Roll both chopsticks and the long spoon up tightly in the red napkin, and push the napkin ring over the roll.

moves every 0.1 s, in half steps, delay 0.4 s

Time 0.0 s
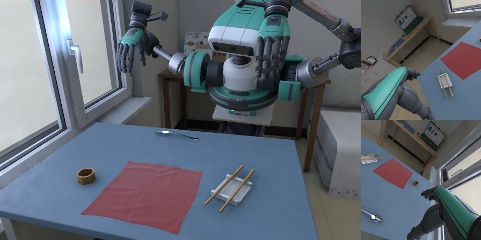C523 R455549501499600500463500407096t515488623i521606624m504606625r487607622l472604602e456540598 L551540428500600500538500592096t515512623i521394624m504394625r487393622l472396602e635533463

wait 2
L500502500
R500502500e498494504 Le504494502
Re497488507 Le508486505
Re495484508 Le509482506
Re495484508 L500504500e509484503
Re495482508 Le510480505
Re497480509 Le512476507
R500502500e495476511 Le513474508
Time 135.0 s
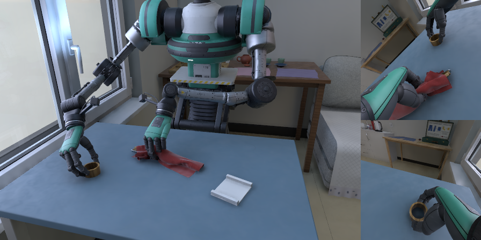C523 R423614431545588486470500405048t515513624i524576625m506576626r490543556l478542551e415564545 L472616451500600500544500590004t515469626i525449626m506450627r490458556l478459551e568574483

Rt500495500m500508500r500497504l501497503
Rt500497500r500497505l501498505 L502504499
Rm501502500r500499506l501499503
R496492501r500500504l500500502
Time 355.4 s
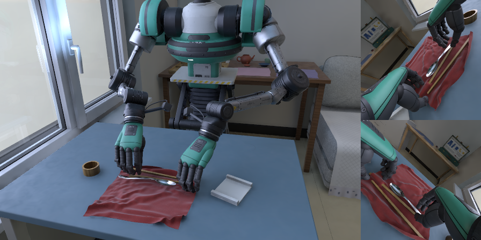C523 R461612423500600496485496401007t516534625i521556626m504557625r488556622l472559609e435573529 L501616411497600501568502574030t515476624i521431625m504430625r487430622l472428609e591564475

Rt500503499i500497499m500499500
Rt501507498i500495498m500498499
Rt501508497
R502500499t501505499i500497499
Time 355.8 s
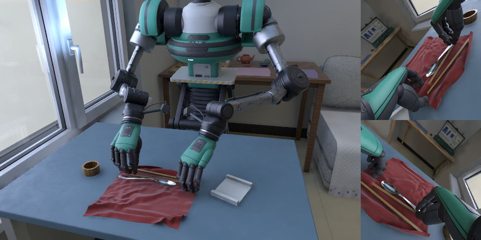C523 R458614424500600500475500403000t515539625i521552626m504551625r488551622l472553609e436573529 L501616411497600501568502574030t515476624i521431625m505430625r487430622l472428609e591564475

Lt501501500m499500500
R500502500 L498504501
R500504500
R500504500 Lt501501501
R500504500
R500506500 L501504502
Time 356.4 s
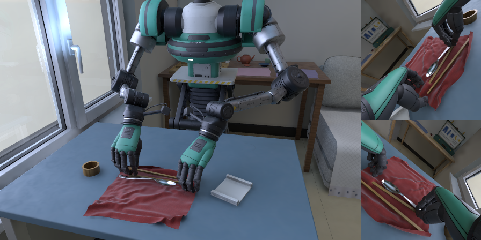C523 R459614424500600499475499403000t515542624i521551626m504550625r488551622l472553609e436573529 L501616411497600501568502574030t515476624i521431625m504431625r487430622l472428609e590564475

hold
R500504500
Lt501501500
Rt501505498i499496498
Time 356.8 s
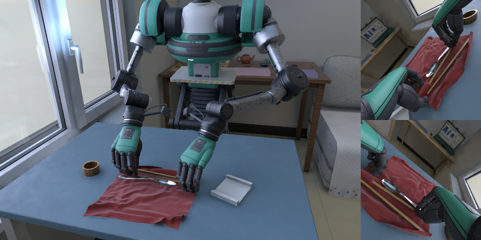C523 R459615424500600499475499403000t515542624i521551626m504550625r488551622l472553609e436573529 L501616411497600501568502574030t515476625i521431625m504431625r487430622l472428609e590564475

R500504500502500499500t501507497i499495498
hold
Rt501507498 Lt501502500
L500504500
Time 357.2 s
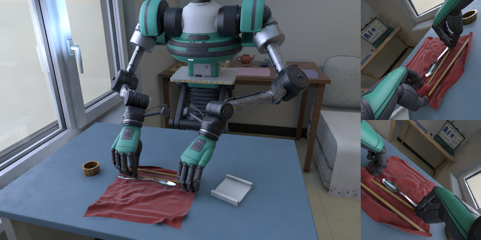C523 R459615424500600499475499403000t515541625i521551626m504549624r488551622l472553609e437573529 L501616412497600501568502574029t515475625i521431625m504431625r487430622l472428609e590564475

hold
hold
R498502501
R495502504 Lm501500500
